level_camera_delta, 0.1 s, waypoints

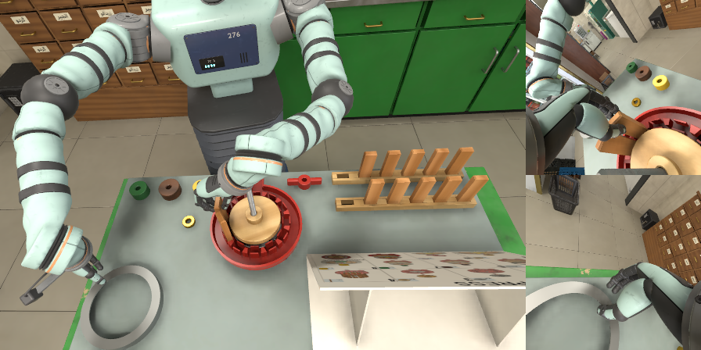R -410 627 220, 20 96 -21, -66 29 69, 31, tips 13 17 105, 20 61 105, 6 61 105. L -140 539 328, -3 100 1, 100 3 -4, 10, tips 12 -27 105, 20 -50 105, 6 -50 106. Base. Camera 686, -7 80 60, 100 8 0

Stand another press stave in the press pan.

R501499500500500500501t500500500i500500500m500500500 L500486501500499499506t500504500i500495500m500495500 B500500500
